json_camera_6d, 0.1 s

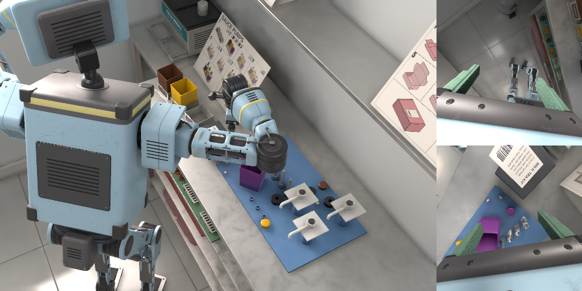R 57 -69 1879, -1 65 76, 14 -76 64, 106. L -576 -360 1839, -1 65 76, 97 18 -14, 110. Base. Camera 1578, 1 -65 -76
{"right": {"position": [0.057, -0.069, 1.879], "rotation": [-0.990, -0.110, 0.084, 0.138, -0.756, 0.640], "gripper": 0.106}, "left": {"position": [-0.576, -0.360, 1.839], "rotation": [0.224, -0.739, 0.635, 0.975, 0.177, -0.137], "gripper": 0.110}, "base": [0.000, 0.000, 0.000]}

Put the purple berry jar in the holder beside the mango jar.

{"right": {"position": [0.087, -0.032, 1.852], "rotation": [-0.968, -0.195, 0.156, 0.249, -0.730, 0.636], "gripper": 0.106}, "left": {"position": [-0.576, -0.360, 1.839], "rotation": [0.224, -0.740, 0.635, 0.975, 0.178, -0.136], "gripper": 0.110}, "base": [0.000, 0.000, 0.000]}
